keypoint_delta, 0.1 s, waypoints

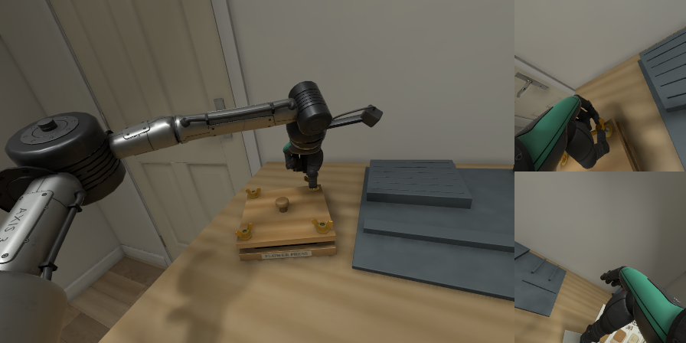R 459 -6 -59, 26 90 34, 55 -43 72, 96, tips 15 -12 123, 21 106 124, 4 106 125, -13 107 122, -28 104 102. L 70 273 473, -9 100 2, -6 2 -100, 4, tips 18 -33 106, 18 -59 108, 6 -45 64, -10 -42 58, -22 -41 53. Base. Head 39 11. Camera 333, -8 42 90, 98 20 0

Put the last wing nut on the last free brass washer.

R500500499t500500500 L503503497500500503499500494t500498499i501504498m500500500r500500500l500500500 B500500500 E500500
